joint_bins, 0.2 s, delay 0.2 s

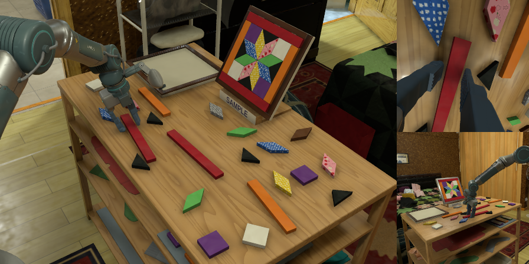R joints -26 53 73 -19 43 151, 706 264 22, 27 -11 -96, 88 -37 29, 37. Torso joints 79. Base. Camera -6 -621 840, 60 52 -61, 66 -75 2

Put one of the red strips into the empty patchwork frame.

128 127 130 127 127 129 105 128 128 128 128
